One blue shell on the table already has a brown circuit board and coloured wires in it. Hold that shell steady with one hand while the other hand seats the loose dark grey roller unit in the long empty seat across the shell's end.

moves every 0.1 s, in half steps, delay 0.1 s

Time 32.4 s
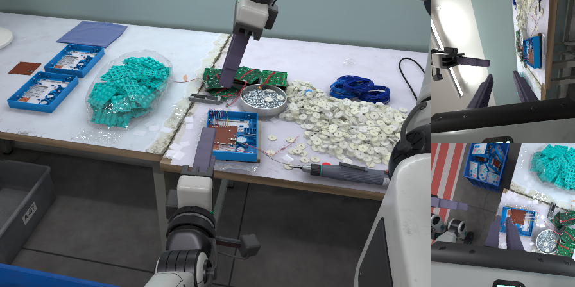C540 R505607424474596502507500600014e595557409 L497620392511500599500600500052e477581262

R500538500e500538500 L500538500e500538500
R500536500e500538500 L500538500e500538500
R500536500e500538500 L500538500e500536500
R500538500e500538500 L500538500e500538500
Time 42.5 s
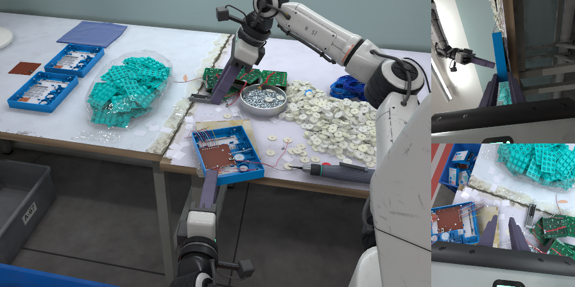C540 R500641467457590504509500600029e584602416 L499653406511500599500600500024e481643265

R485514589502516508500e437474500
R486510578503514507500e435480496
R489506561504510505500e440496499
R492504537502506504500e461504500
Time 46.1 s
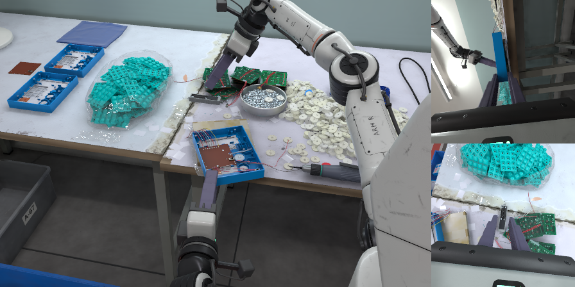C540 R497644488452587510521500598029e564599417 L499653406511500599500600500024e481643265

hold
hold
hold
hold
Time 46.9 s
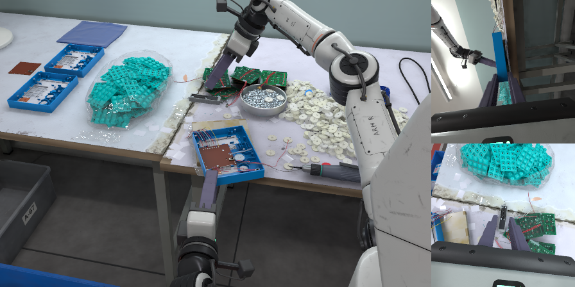C540 R497644488452587510521500598029e564599417 L499653406511500599500600500024e481643265

hold
hold
hold
hold
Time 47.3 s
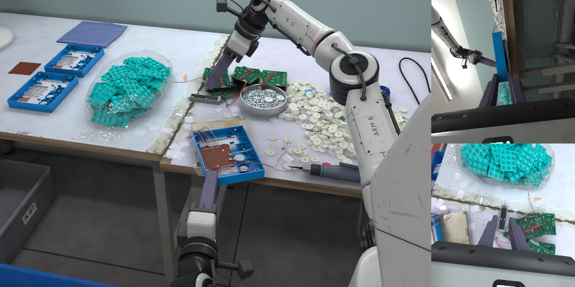C540 R497644488452587510521500598029e564599417 L499653406511500599500600500024e481644265

hold
hold
hold
hold
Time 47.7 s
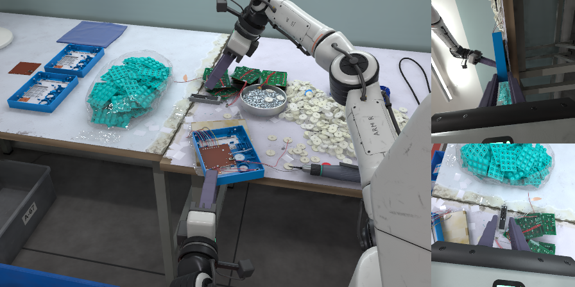C540 R497644488452587510521500598029e564599417 L499653406511500599500600500024e481643265

hold
hold
hold
hold
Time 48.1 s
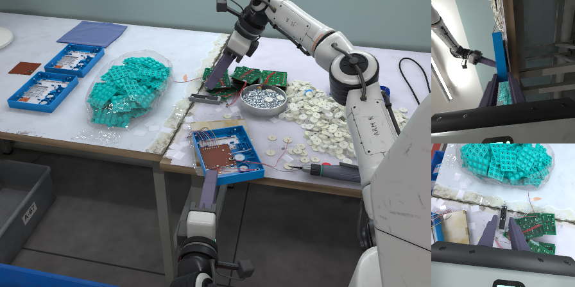C540 R497644488452587510521500598029e564599417 L499653406511500599500600500024e481644265

hold
hold
hold
hold
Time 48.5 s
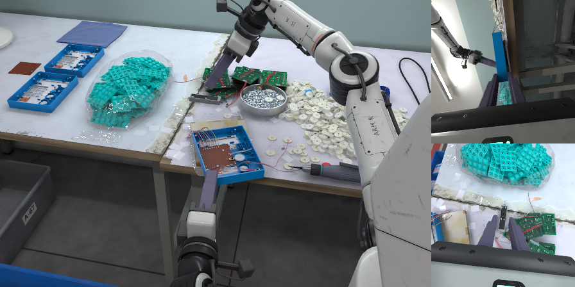C540 R497644488452587510521500598029e564599417 L499653406511500599500600500024e481644265

hold
hold
hold
hold
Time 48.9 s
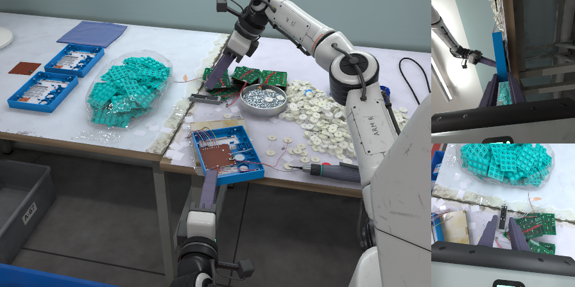C540 R497644488452587510521500598029e564599417 L499653406511500599500600500024e481644265

hold
hold
hold
hold
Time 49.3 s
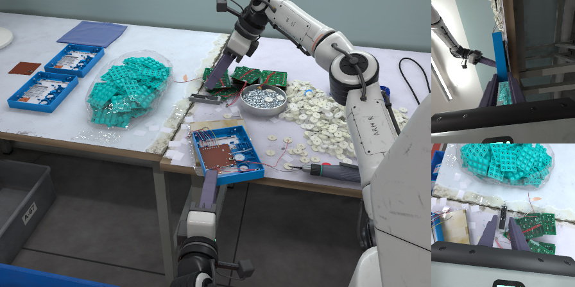C540 R497644488452587510521500598029e564599417 L499653406511500599500600500024e481643265

hold
hold
hold
hold
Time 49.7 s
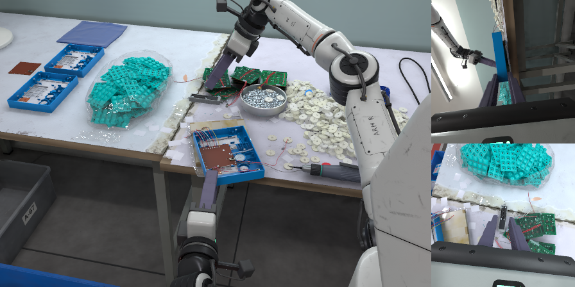C540 R497644488452587510521500598029e564599417 L499653406511500599500600501024e481644265

hold
hold
hold
hold
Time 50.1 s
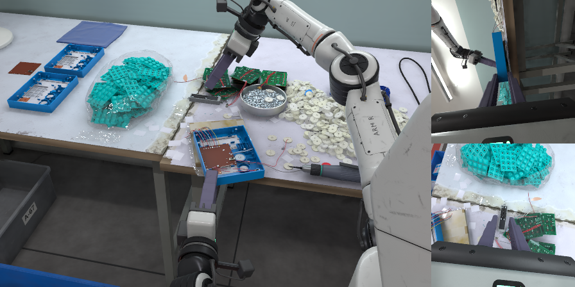C540 R497644488452587510521500598029e564599417 L499653406511500599500600500024e481644265

hold
R500508500 L500498500498500499490
R500516500 L499496502
R499524502502500501500 L499494502
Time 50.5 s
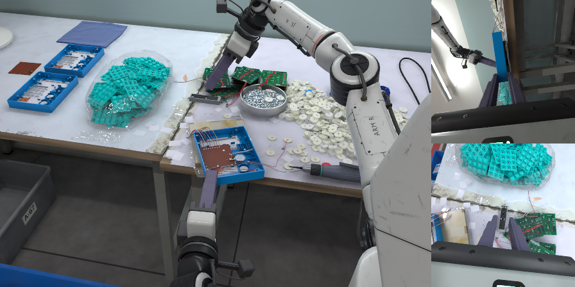C540 R497646488452587510521500598029e565599417 L499653406511500599500600500024e481643265

R498530499 L500494500
R498534499 L500492500
R497534501499500502500
R500528500
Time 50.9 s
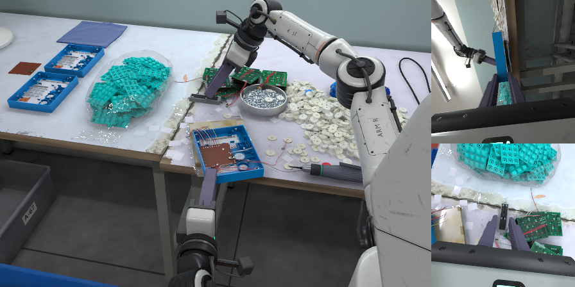C540 R496651488452587511521500598029e568601418 L498652406511501599500600499024e481640265

R500520500
R500510500
R502508501
hold
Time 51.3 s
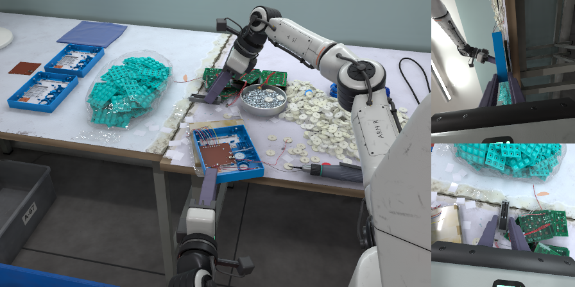C540 R496656488451587510521500598029e569604418 L499652406511501599500600499024e481640266

hold
R500500500500500500485
hold
hold
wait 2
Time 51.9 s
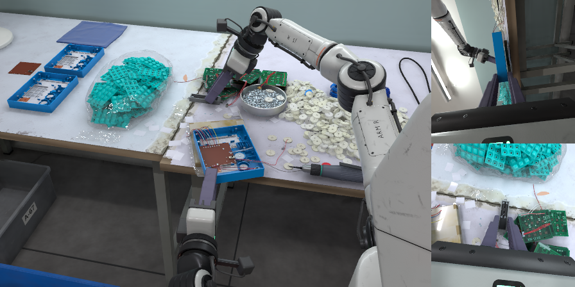C540 R496656489451587511521500598021e570604418 L499652406511501599500600499024e481640266

hold
R500500500500500500493
R500500500500500500504
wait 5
R501492498
R499480497
R499458497
R502440492501498498500
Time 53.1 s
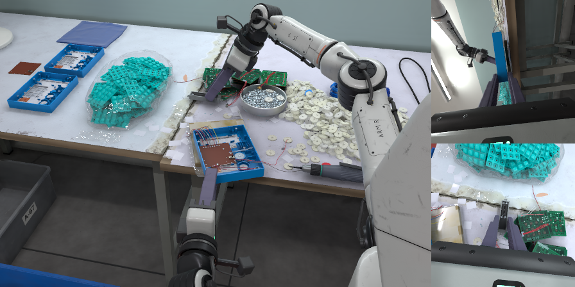C540 R496653488451587510521500598021e570603418 L499652406511501599500600499024e481640266

R510436476501492494500
R520446454501488491500
R529464431499482486500
R538480413500476481500
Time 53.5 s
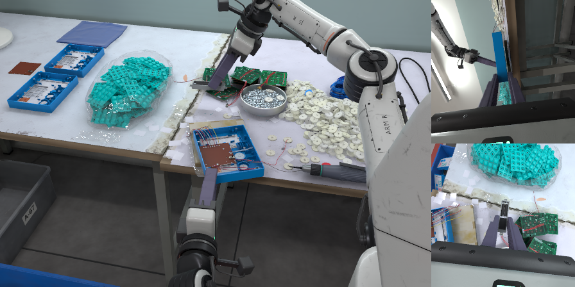C540 R500641481455589508514498599021e571597416 L499652406511501599500600499024e481640265

R541488403499474478500
R543490400499474478500
R545490401499474478500
R543490404497474477500
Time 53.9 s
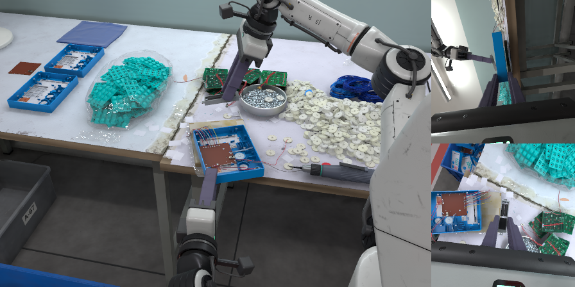C540 R508638460468595502495496600021e584594413 L499652406511501599500600499024e481640265

R538496413496476479500
R533506424499480483500
R523518449498486487500
R510528471498492492500
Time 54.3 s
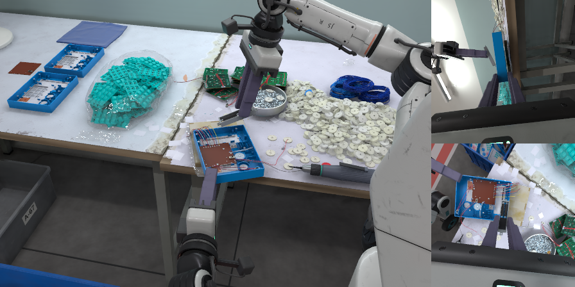C540 R516638443481598498479498598021e592591410 L499652406511501599500600499024e481640265

R503530488
R500520496499500497500
R498508499
hold
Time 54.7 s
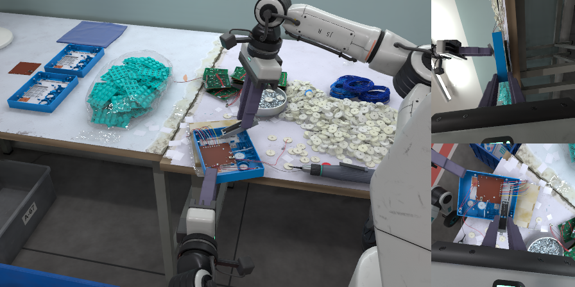C540 R517643440485599497477500597021e593593410 L499652406511501599500600499024e481640265

hold
R497506501501500498500
R496514502500500496500
R496512502
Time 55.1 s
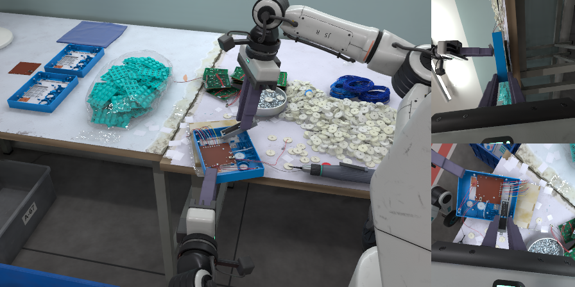C540 R516644441486599497477500597021e592593410 L499652406511501599500600499024e481640266

R496508502500502500500
R496504500500502504500
R494504499499502506500
R492504498498504511500
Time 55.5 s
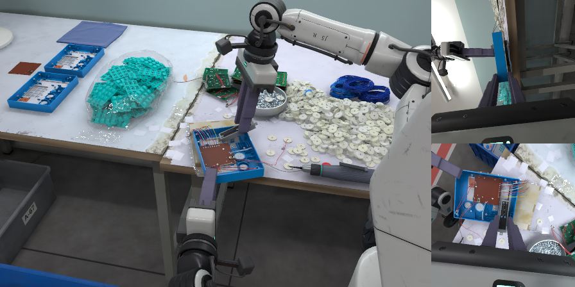C540 R516646441485599496478500597021e592593411 L499652406511501599500600499024e481640266

R489506496497506512500
R488504493497506512500
R486504492498508511500
R485504491498508511500
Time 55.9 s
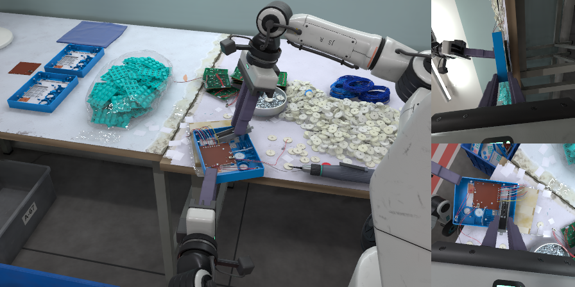C540 R513647440477597496481500598021e595595410 L499652406511501599500600499024e481640265

R485504491497506510500
R489502496
hold
hold
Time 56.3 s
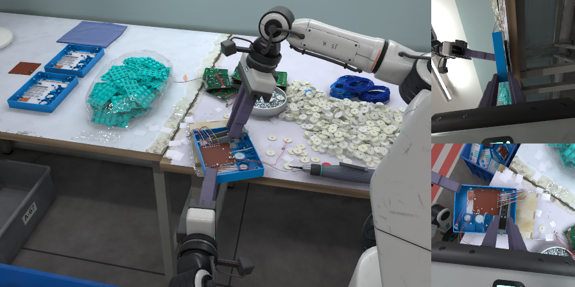C540 R510648438471596495486501599021e597596410 L499652406511501599500600499024e481640265

hold
R500500500501500503500
R497500498501500505500
R495500497
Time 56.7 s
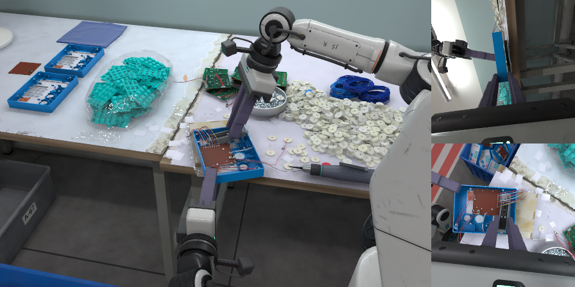C540 R510648438470595496486500599021e597597410 L499652406511501599500600499024e481640266

R496502500501500503500
R496500500500500504500
R498500496
R500500496499498502500
